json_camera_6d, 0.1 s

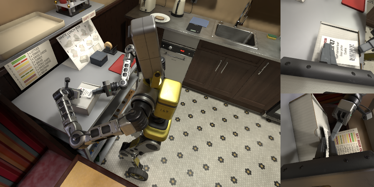R -319 -9 1090, -96 26 -13, -9 -68 -73, 8. L -422 -19 1087, 13 -14 98, 97 24 -9, 0. Base. Camera 938, 9 -65 -75
{"right": {"position": [-0.319, -0.009, 1.090], "rotation": [0.284, 0.683, -0.673, -0.086, -0.681, -0.727], "gripper": 0.008}, "left": {"position": [-0.422, -0.019, 1.087], "rotation": [0.224, -0.960, -0.167, 0.966, 0.241, -0.095], "gripper": 0.000}, "base": [0.000, 0.000, 0.000]}

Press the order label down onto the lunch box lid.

{"right": {"position": [-0.311, -0.012, 1.093], "rotation": [0.309, 0.673, -0.672, -0.089, -0.683, -0.725], "gripper": 0.009}, "left": {"position": [-0.423, -0.015, 1.091], "rotation": [0.221, -0.963, -0.156, 0.966, 0.238, -0.099], "gripper": 0.000}, "base": [0.000, 0.000, 0.000]}
